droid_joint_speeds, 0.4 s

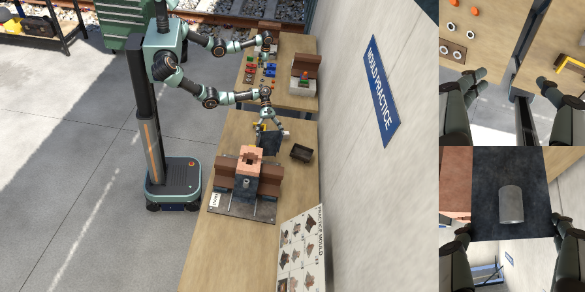R joints 40 -11 57 -65 -93 -6, 638 -332 292, 9 -82 -56, 99 11 0, 123, tips 0 -70 146, 12 69 147, -12 71 147. L joints 55 5 52 3 -107 94, 666 281 308, 0 0 -100, 12 -99 0, 80, tips 0 49 146, 12 -48 147, -12 -48 147. Torso joints 861. Base. Camera 305 -1534 1469, 3 68 -73, 100 -2 2

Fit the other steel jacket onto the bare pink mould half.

[-0.20, 0.03, -0.12, 0.01, -0.25, 0.58, 0.15, 0.000, 0.000, 0.000, 0.000, 0.000, 0.000, 0.000, 0.000, 0.000, 0.00, 0.00, -0.01, 0.00, 0.00, 0.00, 0.36, 0.000, 0.000, 0.000, 0.000, 0.000, 0.000, 0.000, 0.000, 0.000, 0.000, 0.000, 0.000, 0.000]
